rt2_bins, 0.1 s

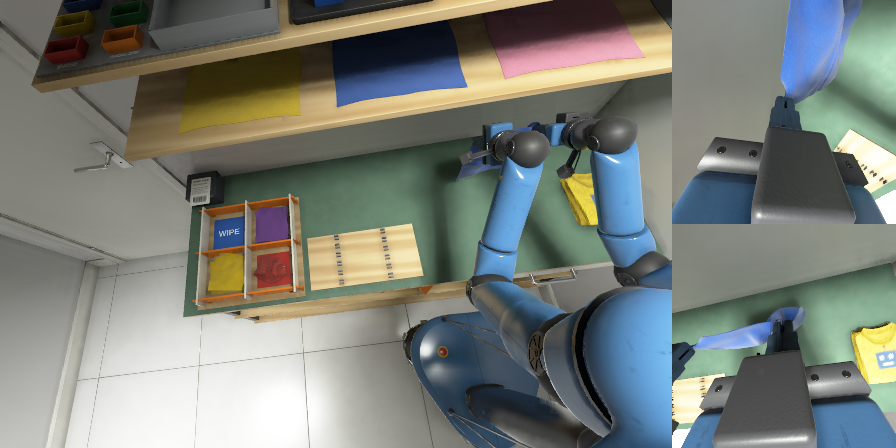R 614 -56 322, 67 2 -75, 1 -100 -2, 3. L 609 106 323, 67 2 -74, -74 -2 -67, 2. Base. Camera 114 458 1044, 39 7 -92, -8 -99 -11

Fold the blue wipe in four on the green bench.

0 135 133 123 139 131 122 239 131 133 122 128 128 134 255 128 128 128
